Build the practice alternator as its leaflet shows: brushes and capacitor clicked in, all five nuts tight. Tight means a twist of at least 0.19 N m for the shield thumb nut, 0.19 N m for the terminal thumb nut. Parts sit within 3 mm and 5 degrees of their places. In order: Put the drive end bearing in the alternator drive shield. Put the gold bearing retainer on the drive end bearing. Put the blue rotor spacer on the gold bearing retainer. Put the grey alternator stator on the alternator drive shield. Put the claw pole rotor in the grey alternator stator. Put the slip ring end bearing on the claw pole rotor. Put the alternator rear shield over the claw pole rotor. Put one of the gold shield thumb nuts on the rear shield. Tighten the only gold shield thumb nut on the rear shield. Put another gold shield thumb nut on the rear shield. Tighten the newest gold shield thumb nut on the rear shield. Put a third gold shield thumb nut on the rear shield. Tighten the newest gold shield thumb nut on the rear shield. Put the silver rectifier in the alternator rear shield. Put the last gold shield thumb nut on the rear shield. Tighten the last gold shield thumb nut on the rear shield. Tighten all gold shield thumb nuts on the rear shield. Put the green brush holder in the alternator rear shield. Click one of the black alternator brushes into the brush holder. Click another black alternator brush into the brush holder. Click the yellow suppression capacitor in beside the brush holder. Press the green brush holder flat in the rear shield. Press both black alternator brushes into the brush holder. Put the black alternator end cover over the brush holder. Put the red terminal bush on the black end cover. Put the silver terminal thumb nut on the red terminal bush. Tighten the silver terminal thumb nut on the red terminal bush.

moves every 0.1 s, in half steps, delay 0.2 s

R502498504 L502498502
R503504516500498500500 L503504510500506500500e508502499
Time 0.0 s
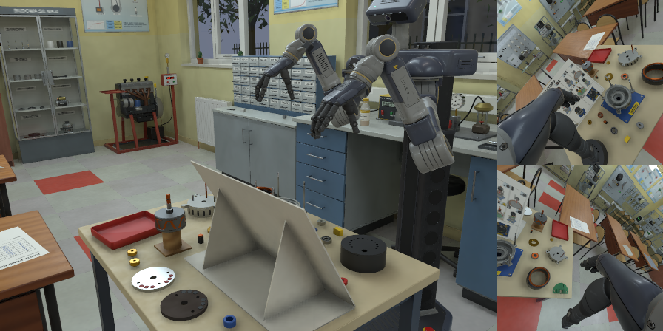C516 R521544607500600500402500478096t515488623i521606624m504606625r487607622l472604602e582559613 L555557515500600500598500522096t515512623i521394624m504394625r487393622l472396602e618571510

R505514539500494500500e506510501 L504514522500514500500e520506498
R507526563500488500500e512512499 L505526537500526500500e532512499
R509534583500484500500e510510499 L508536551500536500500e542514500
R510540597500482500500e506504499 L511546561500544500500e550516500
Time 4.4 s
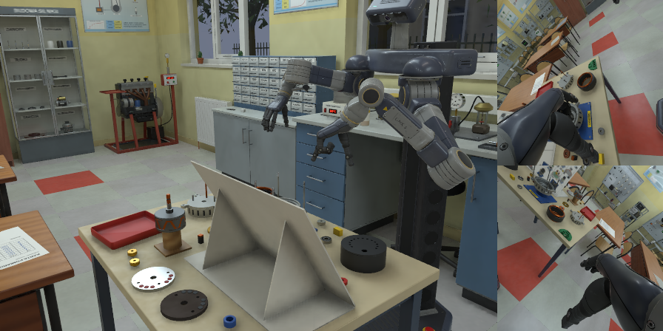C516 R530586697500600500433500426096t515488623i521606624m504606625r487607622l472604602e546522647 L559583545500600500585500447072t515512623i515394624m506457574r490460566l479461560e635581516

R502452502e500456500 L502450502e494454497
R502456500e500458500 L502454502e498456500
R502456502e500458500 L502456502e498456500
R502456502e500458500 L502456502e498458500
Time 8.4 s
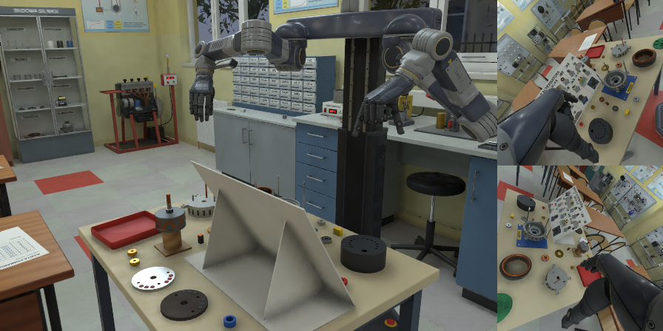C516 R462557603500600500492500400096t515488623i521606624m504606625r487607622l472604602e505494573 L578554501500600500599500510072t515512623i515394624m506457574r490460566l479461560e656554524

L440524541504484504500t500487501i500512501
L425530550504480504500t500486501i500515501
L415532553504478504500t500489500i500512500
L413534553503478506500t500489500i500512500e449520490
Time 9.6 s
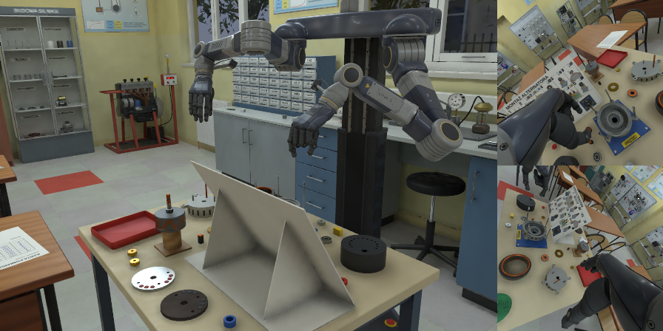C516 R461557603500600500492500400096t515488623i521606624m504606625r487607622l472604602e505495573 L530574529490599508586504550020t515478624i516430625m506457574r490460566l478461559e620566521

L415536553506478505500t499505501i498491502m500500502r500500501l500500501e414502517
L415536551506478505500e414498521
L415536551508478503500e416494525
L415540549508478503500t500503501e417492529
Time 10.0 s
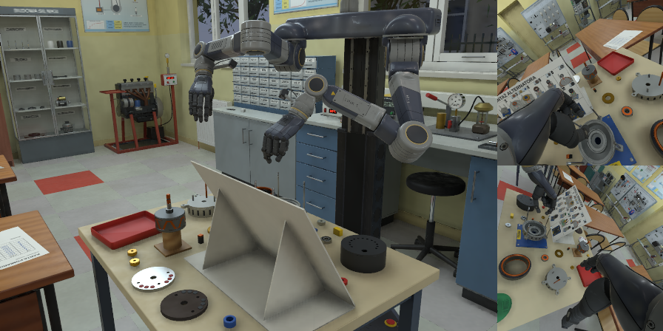C516 R461557603500600500492500400096t515488623i521606624m504606625r487607622l472604602e505494573 L510583541486598511577504564012t516472623i516434624m506457573r490460565l479461559e601566524

L422550545506480505500e429496532
L432564540506482505500e445500535
L449580530506486503500e465506535
L466594521504490502500e483512533
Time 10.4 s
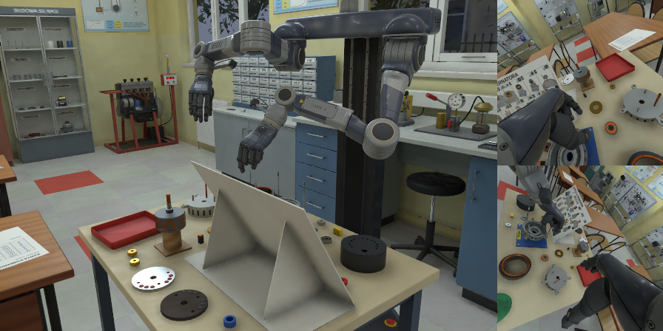C516 R461557603500600500492500400096t515488623i521606624m504606625r487607622l472604602e505495573 L494591550483598513567502574020t515478624i515429625m506457575r490460566l478461560e588565529

L483600511502494502500e498516526
L496596502
L502576496
L502552498
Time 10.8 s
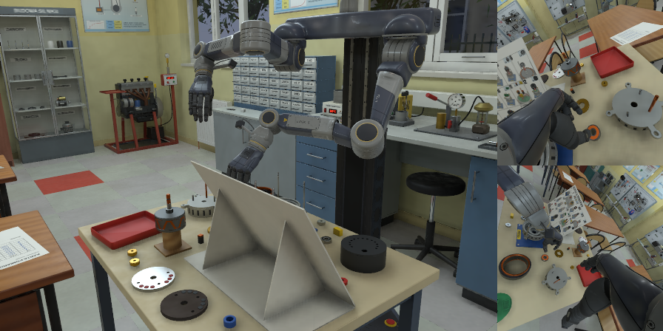C516 R461557603500600500492500400096t515488623i521606624m504606625r487607622l472604602e505494573 L485613556481597514561500579020t515478625i515429625m506457575r490460566l478461560e584569537

L502526498
L504508498
hold
hold
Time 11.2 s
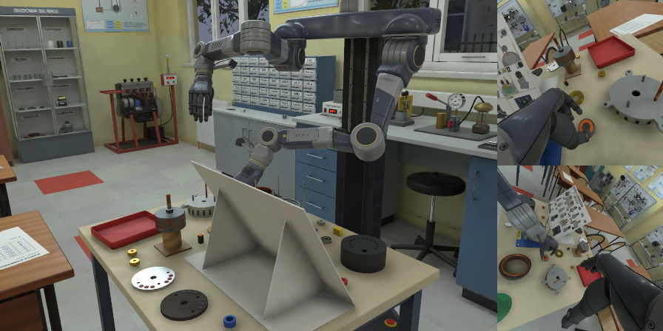C516 R461557603500600500492500400096t515488623i521606624m504606625r487607622l472604602e505494573 L485623556481597514561500579020t515478625i515429625m506457575r490460566l478461560e584570539

hold
hold
hold
L504498498
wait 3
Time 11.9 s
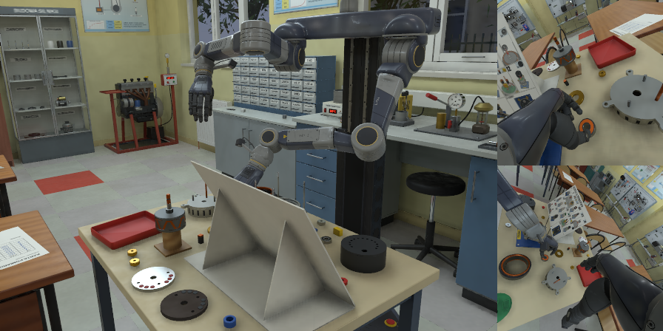C516 R461557603500600500492500400096t515488623i521606624m504606625r487607622l472604602e505494573 L485623555481597514561500579020t515478625i515429625m506457575r490460566l478461560e585570539

L504516504502498500500
L503530506
L504532504
L502524500
L504514500
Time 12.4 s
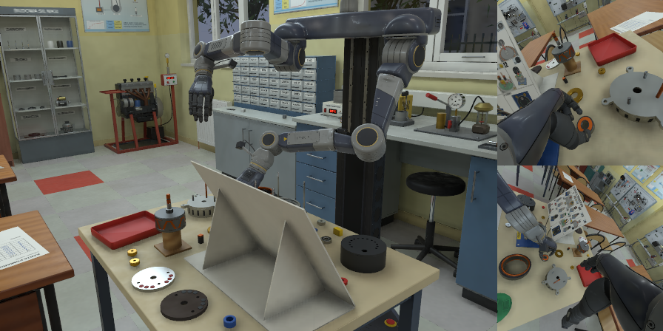C516 R461557603500600500492500400096t515488623i521606624m504606625r487607622l472604602e505494573 L485627556481597515560499580020t515478625i515429625m506457575r490460566l478461560e585571541

hold
hold
Lt500494500
hold
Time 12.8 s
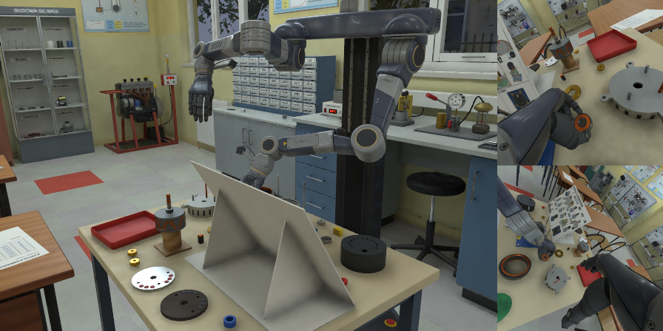C516 R461557603500600500492500400096t515488623i521606624m504606625r487607622l472604602e505494573 L485630556481597515560500580020t515478625i515429625m506457575r490460566l478461560e585571541

Lt500498500i500501500
Lt500493498i501508498m500500498r500500499l500500499
L502496500m500500497r500500498l501500498
L502474500i501508499m500500497r500500497l501500497e497492490
L502446500t500494499m500500497r500500497e495490484
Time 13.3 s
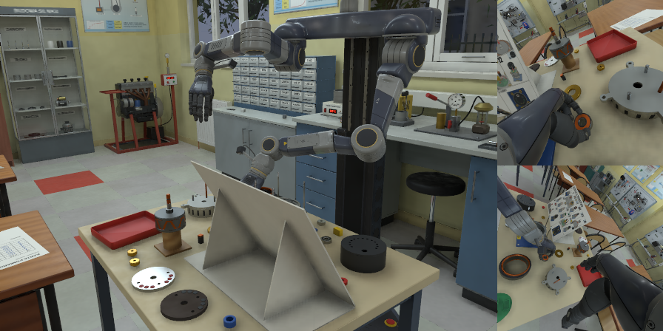C516 R461557603500600500492500400096t515488623i521606624m504606625r487607622l472604602e505494573 L486630556481597515560500580015t516473624i515431625m506457574r490460565l478461559e585571541

L500416500t500494499i500505500m500500497r500500497l500500498e494486481
L502398498t500494499i500505499m500500497l500499498e490482479
L508412499500502500500t499501501i499500501m500500504r500500504l500500503e494482479
L506456499t499501502i499500502
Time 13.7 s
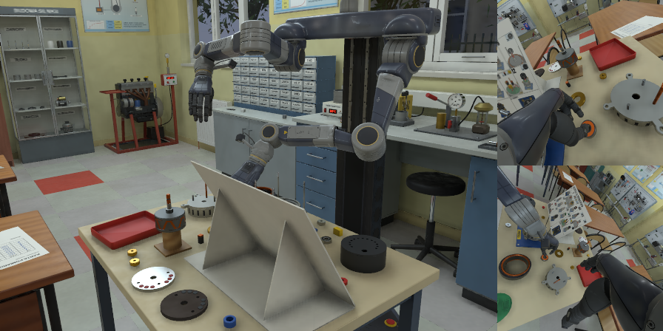C516 R461557603500600500492500400096t515488623i521606624m504606625r487607622l472604602e505494573 L486613556481597515560500580003t515465623i516439624m506457569r490460561l479460556e584569537

L504490498t500502502
Lt500499500i500502499
Lt500502500i500500499m500500501
L502506502502492504500t500510500i500491500
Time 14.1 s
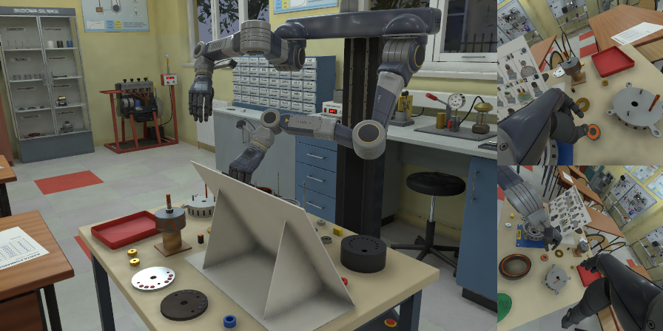C516 R461557603500600500492500400096t515488623i521606624m504606625r487607622l472604602e505494573 L486608555481597515561500579004t515467624i515439626m506457574r490460566l479461559e584568536

L504518502505482508500t500511500
L506536503507478513500
L504554500507478513500t500503500
L504556500503484508500
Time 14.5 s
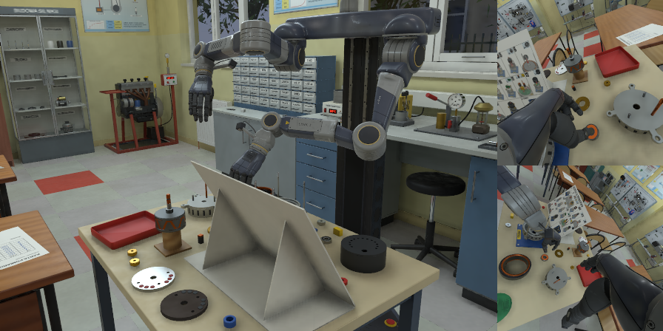C516 R461557603500600500492500400096t515488623i521606624m504606625r487607622l472604602e505494573 L486611555476596516554500584017t515476624i515431626m506457574r490460566l479461559e585569537

L504546500
L502528500
hold
hold
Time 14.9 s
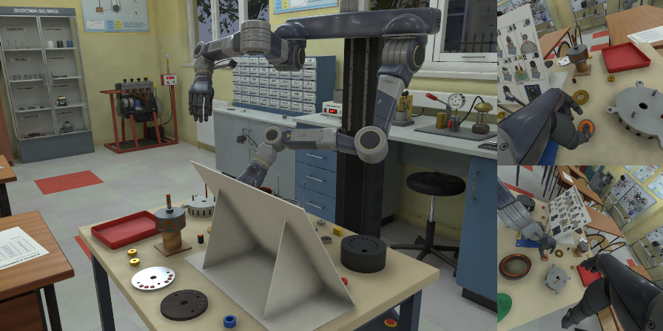C516 R461557603500600500492500400096t515488623i521606624m504606625r487607622l472604602e505494573 L486622556470594515546500589019t515477624i515430626m506457574r490460566l479461559e588573542

hold
L504516500502500500500
L504534500e500500500
L504534502
L502524500
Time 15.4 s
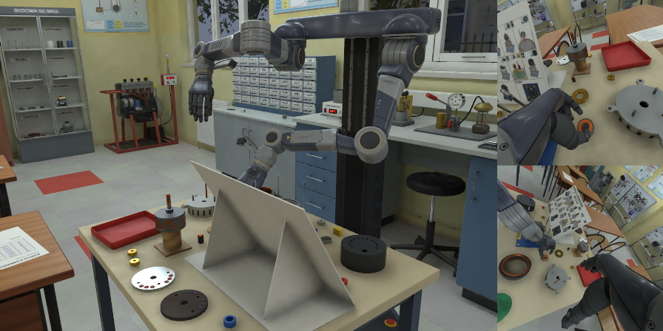C516 R461557603500600500492500400096t515488623i521606624m504606625r487607622l472604602e505494573 L486625556470594516546499589019t515477624i515430626m506457574r490460566l479461559e588573542

L502514500
hold
Li499499500
Lt500495500i499504500
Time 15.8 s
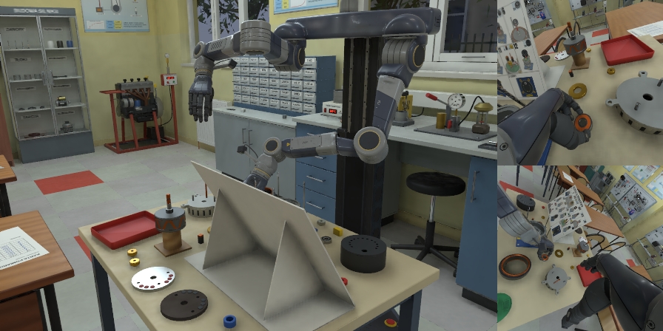C516 R461557603500600500492500400096t515488623i521606624m504606625r487607622l472604602e505494573 L486630556470594516546500589019t515477624i515430626m506457574r490460566l479461559e588573543

Lt500494500i499505500
Li500506500
Lt500501500i501507500
Li501508500
Lt500494499i501508498m500500499r500500499
